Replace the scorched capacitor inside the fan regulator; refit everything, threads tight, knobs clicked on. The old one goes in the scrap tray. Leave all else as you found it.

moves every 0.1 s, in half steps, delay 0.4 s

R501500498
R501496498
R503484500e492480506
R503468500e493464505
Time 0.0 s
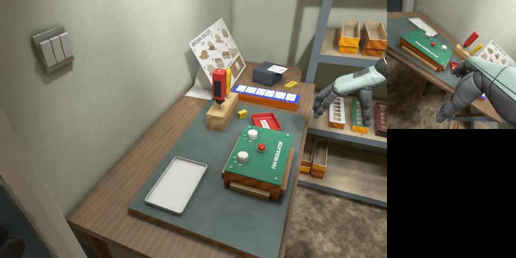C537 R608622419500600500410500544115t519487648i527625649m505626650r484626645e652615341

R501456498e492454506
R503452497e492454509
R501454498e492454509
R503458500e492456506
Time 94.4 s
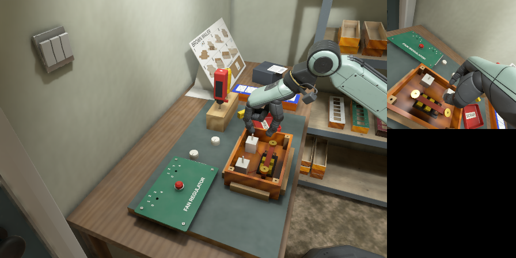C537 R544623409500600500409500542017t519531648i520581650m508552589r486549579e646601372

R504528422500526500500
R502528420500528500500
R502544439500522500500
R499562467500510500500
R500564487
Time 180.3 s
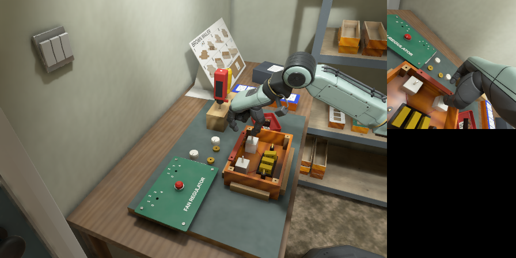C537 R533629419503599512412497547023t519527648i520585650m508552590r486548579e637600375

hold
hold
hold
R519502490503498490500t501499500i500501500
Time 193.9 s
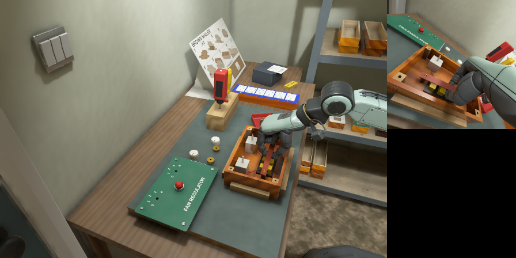C537 R553645407494600502415494552003t519540648i522570649m508554576r486552567e665600365

hold
hold
R500496500
R500480500
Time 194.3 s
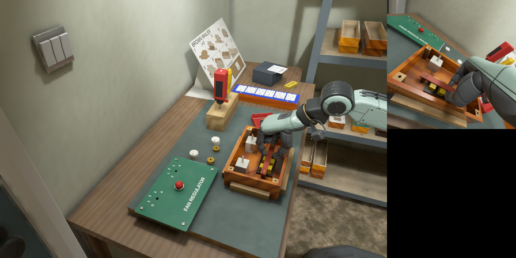C537 R553645407494600502415494552008t519536647i521573649m508554576r486552567e665600365

R495464503
R480456517498492496500t500501500i500502500m500500502r500499502
R466456531498486490500t499501501i499503501m500498505r500499506
R463462534498486490500t499500501i499503501m500496507r500499507
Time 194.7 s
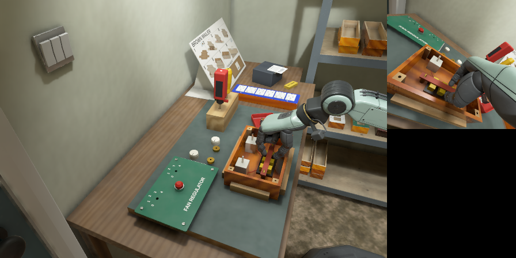C537 R553644407494600502415494552009t520535647i521573649m508554576r486552567e665600365

R470470527498488493500m500500506r500499507
R483482514i500501500m500500505r500499506
Rt500499500r500498505
R501498498500500500500m500499504
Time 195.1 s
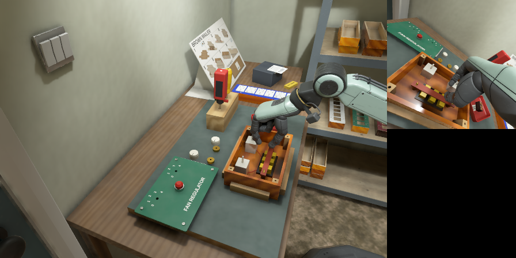C537 R548635411498600501411498546010t520536648i521576650m508553579r486550571e656601368

Rm499500503
R499500502
Rm500501502
Rm500501502
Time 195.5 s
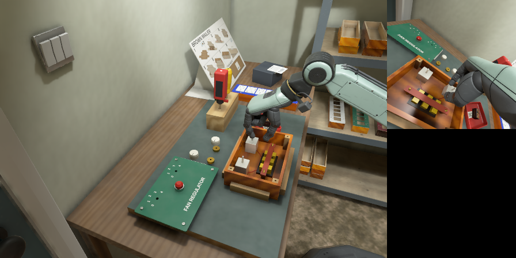C537 R545632414500600500409500542011t519535648i521578650m508552586r487549579e648601371

hold
R497498500t500498500i499502500
R477494509t500497500i499503500
R452490517
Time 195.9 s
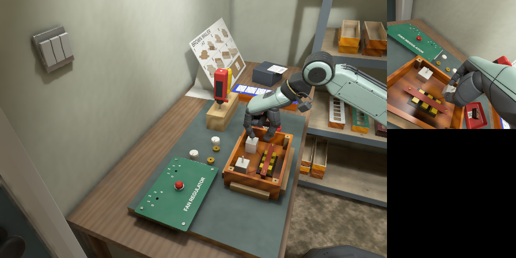C537 R545632414500600500409500542011t519534648i521578650m508552589r487548579e648601371

R430492524
R417498529i500501500
R415510533
R419520534
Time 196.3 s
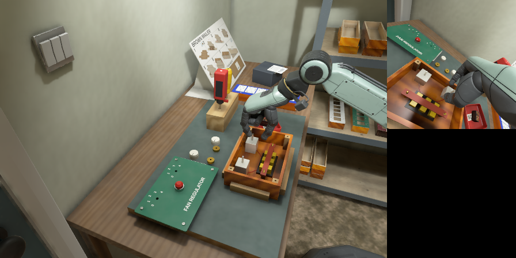C537 R541631415500600500409500542015t519532648i520580650m508553590r487548579e646601372

R429534534
R440546533
R454544526
R468534520
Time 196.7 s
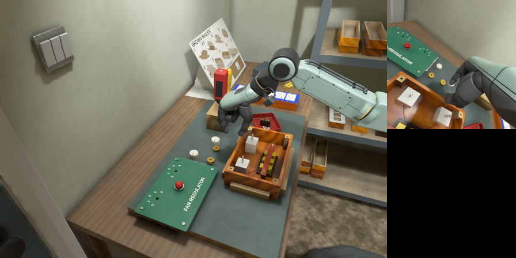C537 R523632422501600500409501542016t519532648i520581650m508553590r487548579e630598379

R485518511
hold
hold
hold
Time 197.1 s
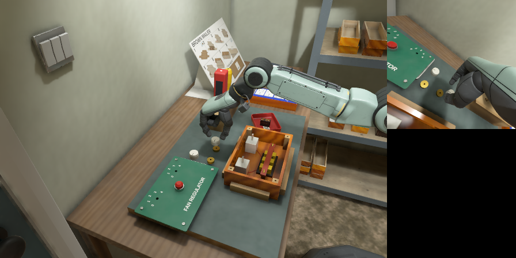C537 R511641429501600500409501542016t519532648i520581650m508553590r487548579e618595385

hold
hold
R507522485
R515542473
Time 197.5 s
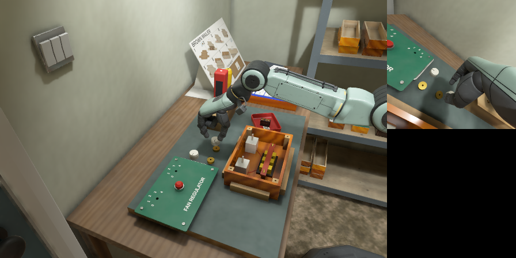C537 R510642429500600500409500542016t519532648i520581650m508553590r487548579e617594386

R511546481
R504538493
R500522500
hold
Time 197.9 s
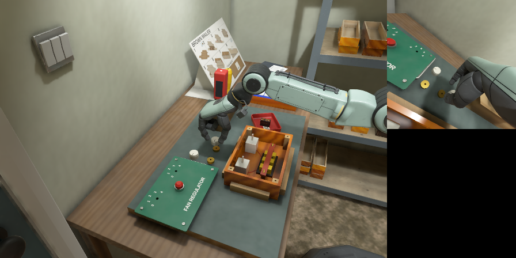C537 R511646427501600500409501542016t519532648i520581650m508553590r487548579e618594385

hold
hold
Rt500502500i500497500
Rt500504500i500495500
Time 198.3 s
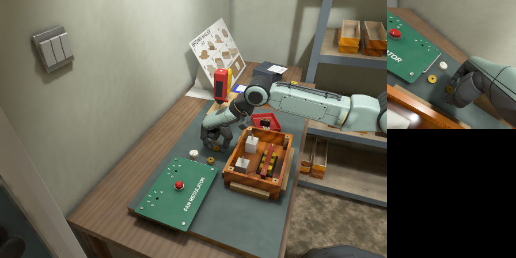C537 R511652426500600500409500542016t519532648i520580650m508553590r487548579e620595383

Ri500495500
Rt500503500i500494500
Rt500503500i501494500
Rt500500501i500499500
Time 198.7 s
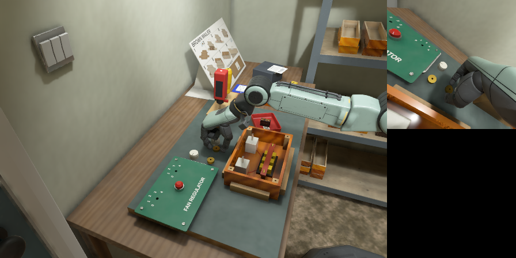C537 R512652426500600500409500542014t519533648i520579650m508553590r487548579e620595383

Rt501505499i501493498m500500499r500500499
Rt502513497i502488496m500499496r500500497
Rt502518494i503483494r500500496
Rm500500496
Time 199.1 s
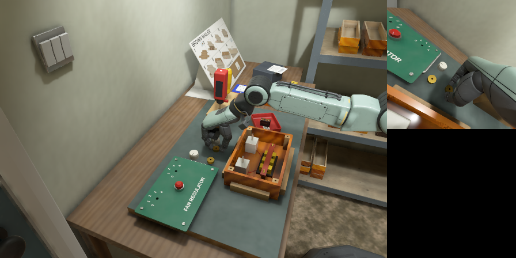C537 R512652426500600500409500542010t519535649i521575651m508552590r487548579e620595383

R501482498t502518494i503482494m500500496r500500497
R505450497t502518495m500500496r500500497
R512420495m500500496r500500497
R521404494m500500496r500501497
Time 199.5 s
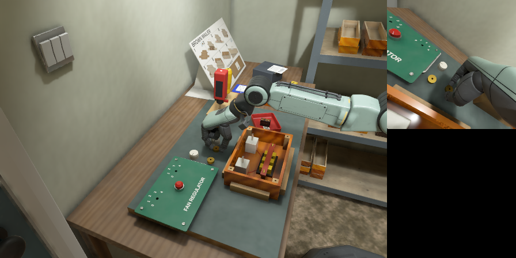C537 R512652426500600500409500542007t519537648i521573650m508552586r487548576e620595383

R545418491m500500496r500501497
R577454487
R599482485m500501497r500501497
R608494484
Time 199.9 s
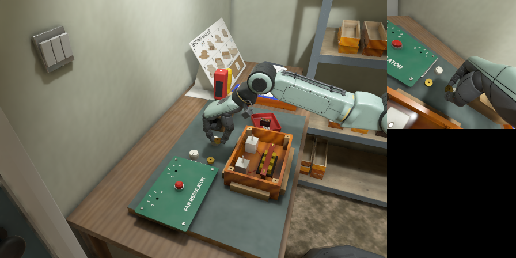C537 R513639425500600500409500542007t519537648i522573650m508552581r487548572e621596383

R609500483
R606502483m500501499r500502499
R594508485
R574520490
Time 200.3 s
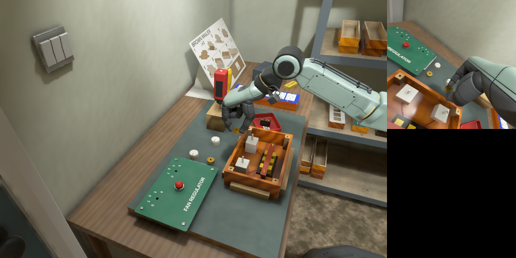C537 R531630422500600501409499542007t519537648i522573650m508553577r486550569e632599379

R548532493
R521544497
R506540500
hold
